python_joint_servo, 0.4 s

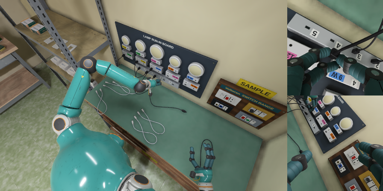R joints 50 130 -87 131 68 66 44, 380 -367 259, 80 60 7, 27 -46 85, 79, tips 0 -48 146, 12 47 147, -12 48 147. L joints 135 46 -116 103 55 -57 41, 647 74 208, 78 3 -63, -30 90 -33, 0, tips 0 10 144, 12 -14 147, -12 0 142. Torso joints 434. Base. Camera 104 -300 1024, 40 38 -83, 61 -79 -7
right.servo_j([0.870, 2.272, -1.516, 2.290, 1.185, 1.145, 0.768])
right.gripper.move(0.079)
right.move_thumb(0.000, -0.048, 0.146)
right.move_index(0.012, 0.047, 0.147)
right.move_middle(-0.012, 0.048, 0.147)
left.servo_j([2.362, 0.800, -2.029, 1.792, 0.968, -0.996, 0.719])
left.gripper.move(0.000)
left.move_thumb(0.000, 0.010, 0.144)
left.move_index(0.012, -0.014, 0.147)
left.move_middle(-0.012, 0.000, 0.142)
torso.move(0.434)
base.move(0.000, 0.000, 0.000)

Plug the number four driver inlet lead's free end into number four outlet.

right.servo_j([0.870, 2.271, -1.516, 2.289, 1.185, 1.145, 0.768])
right.gripper.move(0.080)
right.move_index(0.012, 0.048, 0.147)
right.move_middle(-0.012, 0.047, 0.146)
left.servo_j([2.339, 0.757, -2.018, 1.748, 0.967, -1.047, 0.782])
left.move_thumb(0.000, -0.001, 0.139)
left.move_index(0.012, 0.004, 0.139)
left.move_middle(-0.012, 0.001, 0.141)
